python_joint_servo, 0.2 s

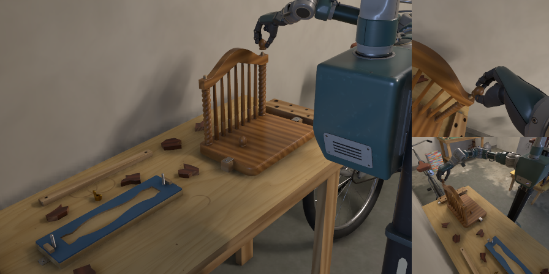R joints 79 76 -67 104 56 -56 35, 612 -383 1108, 34 -10 -94, 94 -4 34, 20, tips 11 35 125, 23 70 127, 3 70 127, -10 40 66, -21 39 59. Torso joints 696. Base. Camera -336 868 1558, 63 -63 -46, -72 -69 -5
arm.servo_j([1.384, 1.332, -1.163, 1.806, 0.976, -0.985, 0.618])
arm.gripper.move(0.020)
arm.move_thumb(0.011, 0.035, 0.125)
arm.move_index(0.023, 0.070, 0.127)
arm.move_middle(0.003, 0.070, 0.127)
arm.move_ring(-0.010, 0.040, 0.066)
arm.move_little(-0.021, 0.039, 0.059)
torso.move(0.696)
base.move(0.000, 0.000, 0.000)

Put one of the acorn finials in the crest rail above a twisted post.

arm.servo_j([1.374, 1.336, -1.166, 1.811, 0.968, -0.975, 0.626])
arm.gripper.move(0.005)
arm.move_thumb(0.012, 0.046, 0.122)
arm.move_index(0.023, 0.068, 0.127)
arm.move_middle(0.004, 0.063, 0.125)
arm.move_ring(-0.011, 0.040, 0.067)
